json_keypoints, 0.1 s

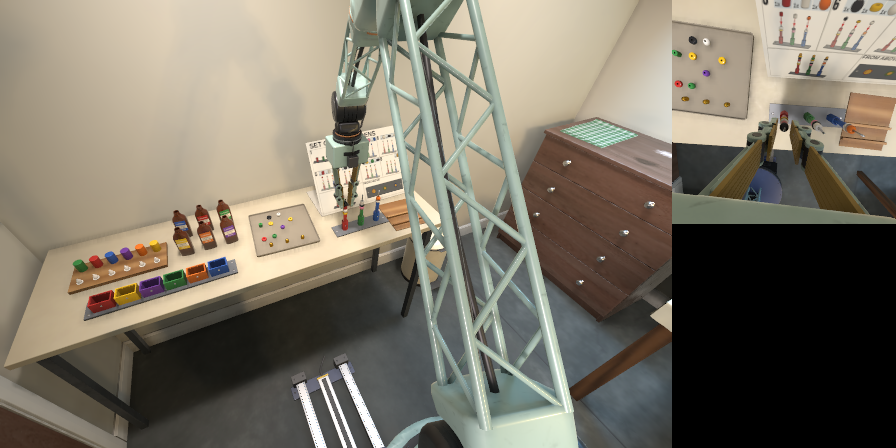R 838 -182 149, 0 0 -100, -5 -100 0, 26. Camera 57 178 803, 69 -28 -67, -38 -92 0
{"arm": {"points": [837.7, -182.1, 269.1, 838.9, -159.5, 149.1, 836.8, -205.3, 149.2]}}

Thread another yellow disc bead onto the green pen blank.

{"arm": {"points": [837.7, -182.1, 276.1, 838.9, -159.5, 156.1, 836.8, -205.3, 156.2]}}
